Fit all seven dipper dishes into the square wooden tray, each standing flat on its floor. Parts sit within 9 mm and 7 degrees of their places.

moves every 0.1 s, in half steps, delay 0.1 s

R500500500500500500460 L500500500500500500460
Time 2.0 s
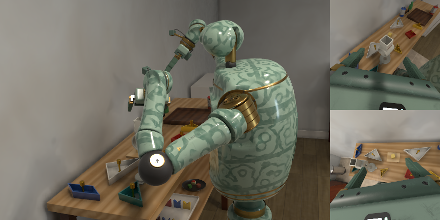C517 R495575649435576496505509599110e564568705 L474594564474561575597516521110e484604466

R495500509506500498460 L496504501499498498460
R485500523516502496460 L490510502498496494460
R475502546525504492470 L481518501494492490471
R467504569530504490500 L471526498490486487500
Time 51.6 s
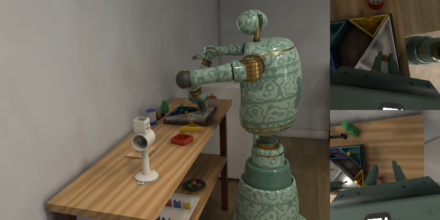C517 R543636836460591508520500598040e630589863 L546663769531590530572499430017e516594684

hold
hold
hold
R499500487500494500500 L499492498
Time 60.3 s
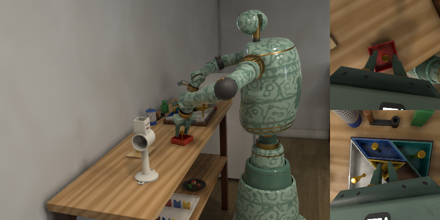C517 R515663778456590502506500600017e579604836 L509666682484591537591500541040e553589604

hold
R501500502500500500523 L500498500500500500460
hold
hold
hold
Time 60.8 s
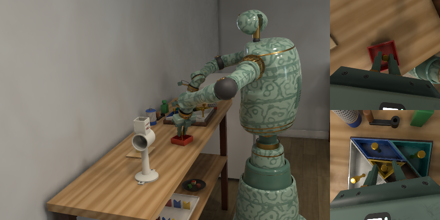C517 R515664778456590502506500600040e579604836 L509666682484591537591500541017e553589604

R502494499 L502490499
R502484499 L502476499
R503472503 L503458501
R506462509 L501440502
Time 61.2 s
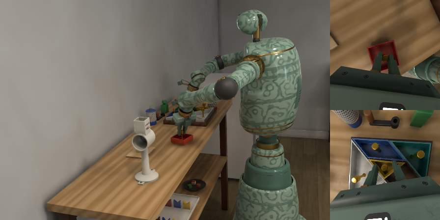C517 R515661778456590502506500600040e579602837 L509662682484592537591500541017e555588604

R511458522499502498500 L505432524502504499500
R520456539499504498500 L515432559502508499500e465486520
R528460554 L521442591500512500500e438484540
R529466562500504500500 L523456605500514500500e422482557
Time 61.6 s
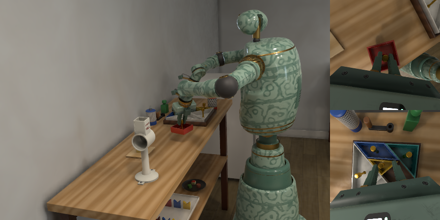C517 R518652784457590503508500600040e584596843 L510648690485591538593500537017e548585607

R530472564500506500500 L525468611500514500500
R531474563499506498500 L525476613500514500500
R533476562499504498500 L527480612500514500500
R532476565502504499500 L528484614501516502500
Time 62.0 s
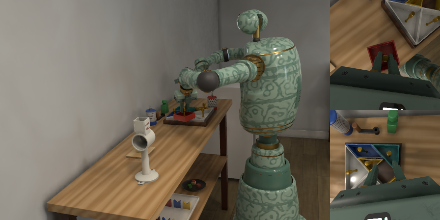C517 R525646798458590504511501599040e596592853 L516642715490592539596499527017e530582625

R532478565502504499500 L526488614503516501500
R532480565499506498500 L525492613502514499500e447490611
R532482565499506498500 L525494613500514500500
R534482564 L525496613501516502500
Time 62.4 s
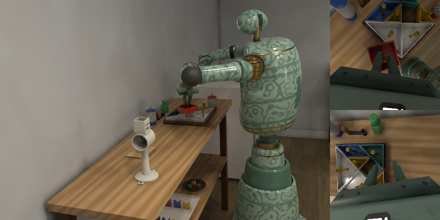C517 R531641812458591506515501599040e610589859 L521640740494592540599499516017e518580650

R534482564502504499500 L525500613503516501500
R532482565502506499500 L525504613503514501500
R531484561499506498500 L523508611503514501500
R529486555499504498500 L523514611500514500500
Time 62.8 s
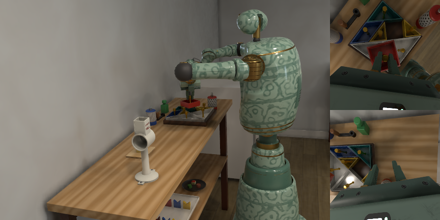C517 R539638827459591507518500598040e624587862 L527641765498591540600500505017e515582675

R522490545 L523522607500514500500
R517492532500502500500 L519532596503512501500
R511496517 L513540570503510501500
R505498507 L506540536
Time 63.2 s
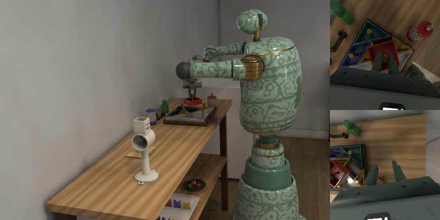C517 R543636836460591508520501598040e631587863 L532647787503592540600499495017e518587696

R500498500 L501532513
R499498498 L496518501
hold
L499500498
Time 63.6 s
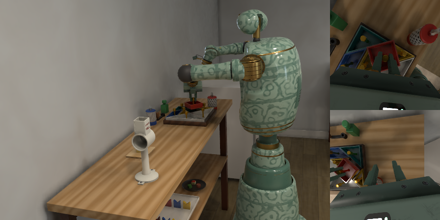C517 R543636836460591508520500598040e631587863 L533653790503591541600499494017e519590698

hold
hold
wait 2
L497506499
L495516498498502501500
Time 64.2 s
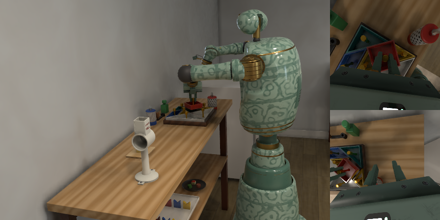C517 R543636836460591508520500598040e631587863 L532654790503591541600499494017e519591697

L497526497
L499532498
L502534499
L500532500
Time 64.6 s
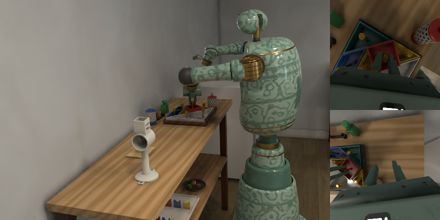C517 R543636836460591508520500598040e631587863 L532661790503592540600499493017e520594698

L499522498
L501510497
hold
hold
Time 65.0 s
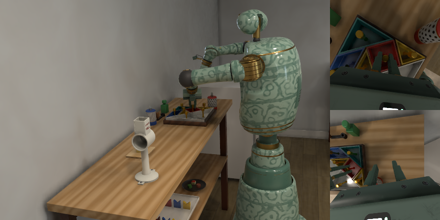C517 R543636836460591508520500598040e631587863 L532664790503592540600499493017e520597698

hold
L502502499500500500523
hold
hold
hold
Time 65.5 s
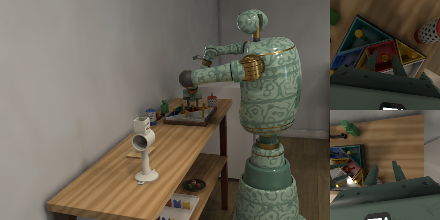C517 R543636836460591508520500598040e631587863 L532664790504592540600499493040e520597698

L500490500
L500474500
L500458496500498500500
L501442487500494500500
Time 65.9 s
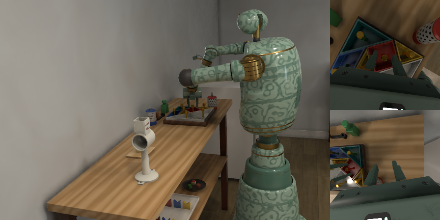C517 R543636836460591508520500598040e631587863 L532659790503592540600499494040e519594697

L504428473499488498500
L506418455499480498500
L507420441500474500500
L507428437500472500500
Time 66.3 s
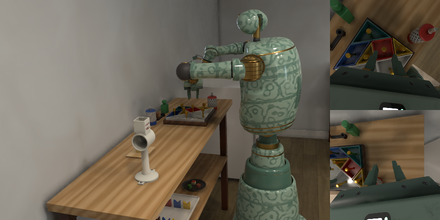C517 R543636836460591508520501598040e631587863 L532642781497591541600499508040e516583689

L506444444499476498500
L505460457499482498500
L504478473497488499500
L502490488498494501500
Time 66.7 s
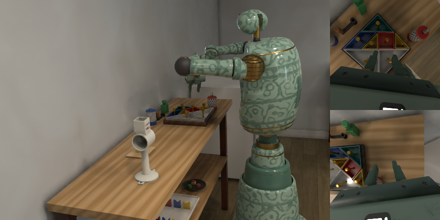C517 R543636836460591508520500598040e631587863 L533633771492592540598499522040e515577681

hold
hold
hold
hold
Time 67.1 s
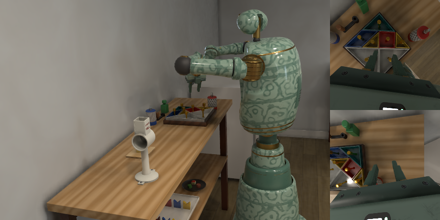C517 R543636836460591508520500598040e631587863 L533633771491592539597499523040e515576681

hold
hold
hold
hold
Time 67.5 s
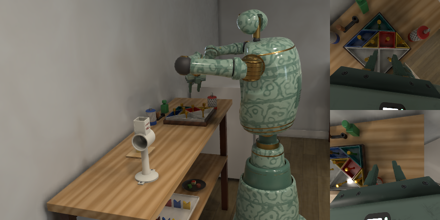C517 R543636836460591508520500598040e631587863 L533633771491592539597499523040e515576681

done
